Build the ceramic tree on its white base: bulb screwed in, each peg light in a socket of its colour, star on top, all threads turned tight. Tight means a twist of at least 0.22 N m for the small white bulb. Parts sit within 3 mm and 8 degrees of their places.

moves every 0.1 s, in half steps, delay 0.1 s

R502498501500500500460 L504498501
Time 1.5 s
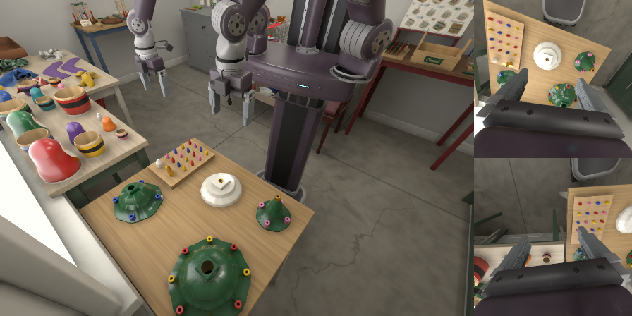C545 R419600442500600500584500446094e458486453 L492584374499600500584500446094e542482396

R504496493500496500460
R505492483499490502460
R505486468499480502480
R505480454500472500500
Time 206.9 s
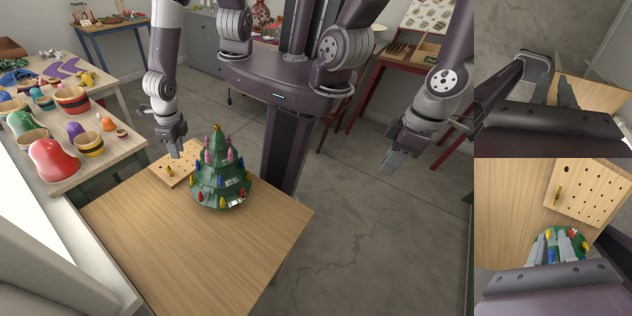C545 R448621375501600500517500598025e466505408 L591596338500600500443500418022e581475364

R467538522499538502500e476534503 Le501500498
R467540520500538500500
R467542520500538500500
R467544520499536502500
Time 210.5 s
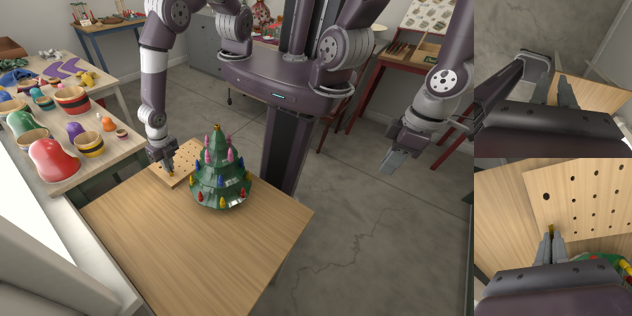C545 R434645382500600500565500576007e454523407 L591596338500600500443500418022e581475364

R524414497
R538408492
R548410491
R553412488
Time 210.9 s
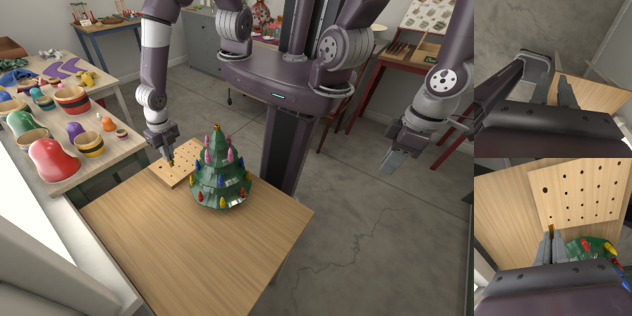C545 R440627381499600499565501576007e462507411 L591596338500600500443500418022e581475364

R556414487501498498500
R558414488
R560414488
R560414488
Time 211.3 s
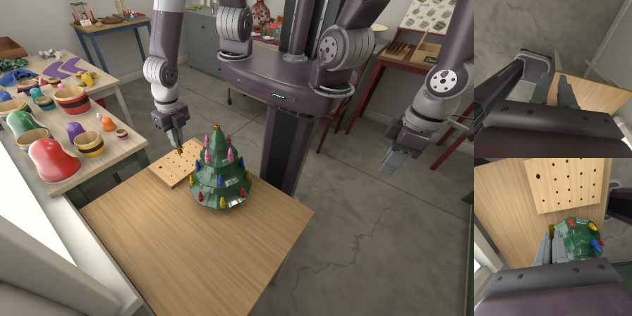C545 R451611378499600499564501577007e471497414 L591596338500600500443500418022e581475364

R558414486
R558414486
R558414486
R560414488
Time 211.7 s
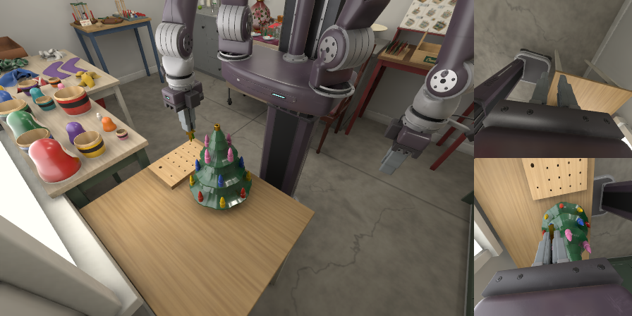C545 R465590374499600499564501577007e483484423 L591596338500600500443500418022e581475364

R560414488
R558418488
R556426487501498498500e523466515 Le499500502
R547452489e515476504
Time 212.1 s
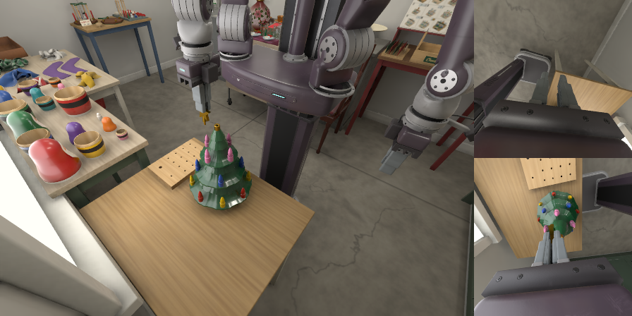C545 R476574371499600500564501577007e488478428 L591596338500600500443500418022e581475364

R534480491e511492499
R516494496e505500497
R504498499e500500500
R499500502e500500500
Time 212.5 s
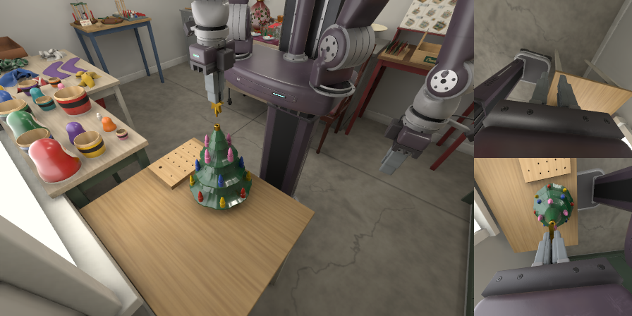C545 R483568369500600500563500577007e491475429 L591596338500600500443500418022e581475364

Re500500500
hold
hold
hold
hold
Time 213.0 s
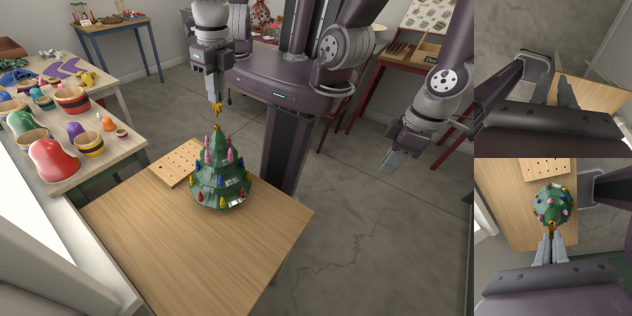C545 R483568369500600500563500577007e491475429 L591596338500600500443500418022e581475364

hold
R499500504
R499506504
R498510501
R498510501
R497510503
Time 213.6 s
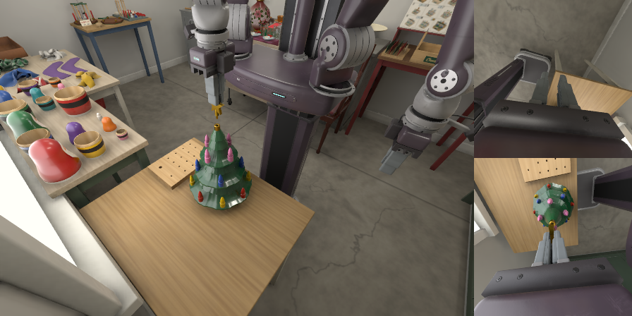C545 R483570369500600500563500577007e491476428 L591596338500600500443500418022e581475364

R499510504
R499510502
R499510502
R499510504
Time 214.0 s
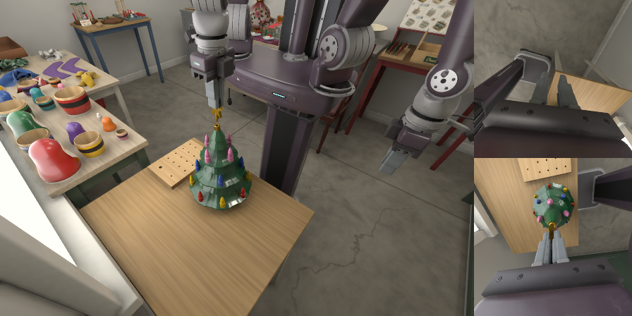C545 R483573369500600500563500577007e490477427 L591596338500600500443500418022e581475364

R499510504
R498510501
R498510501
R499510504
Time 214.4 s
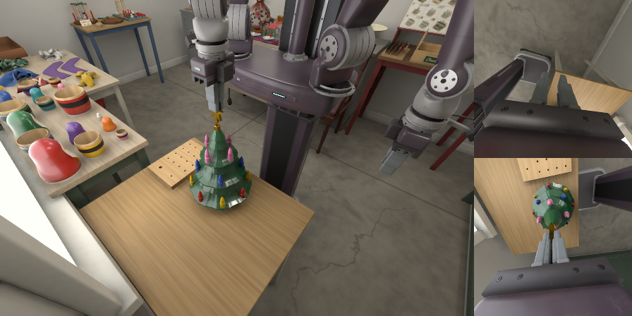C545 R483575369500600500563500577007e490477426 L591596338500600500443500418022e581475364

R499510504
R499510502
R499510502
hold
